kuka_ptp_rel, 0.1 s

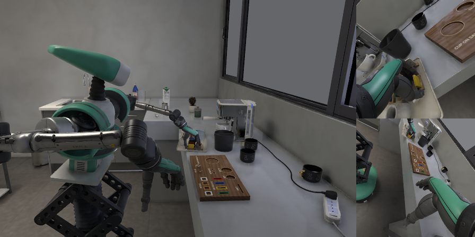R joints 70 116 -57 113 136 -74 -63, 330 -424 1041, 0 0 -100, 51 86 0, 96, tips 15 -12 123, 21 106 124, 4 106 125, -13 107 122, -28 104 102. L joints 12 84 -17 115 63 -46 32, 486 354 870, 1 -6 -100, -100 7 -1, 38, tips 15 -13 125, 21 -69 126, 4 -63 124, -12 -72 122, -28 -61 109. Torso joints 235. Base. Camera 369 -970 1395, 2 97 -25, 100 -2 1

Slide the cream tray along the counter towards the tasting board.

R: PTP_REL {A1 -0.03, A2 -0.07, A3 0.04, A4 -0.04, A5 -0.04, A6 0.00, A7 0.04}
L: PTP_REL {A1 0.09, A2 -0.16, A3 -0.02, A4 -0.07, A5 -0.02, A6 -0.11, A7 -0.10}
L: GRIP(23.0)
SET_base({forward 5.8, left -12.7, turn_left 0.58})
